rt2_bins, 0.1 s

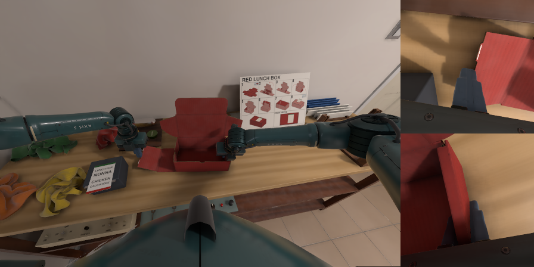R 496 -121 823, 37 1 -93, 2 -100 0, 9. L 484 279 846, 0 1 -100, 3 -100 -1, 0. Base. Head 0 44. Camera 108 1 1338, 72 0 -69, 0 -100 0

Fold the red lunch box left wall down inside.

0 128 128 128 128 128 128 245 128 121 134 128 128 128 255 128 128 128 128 128
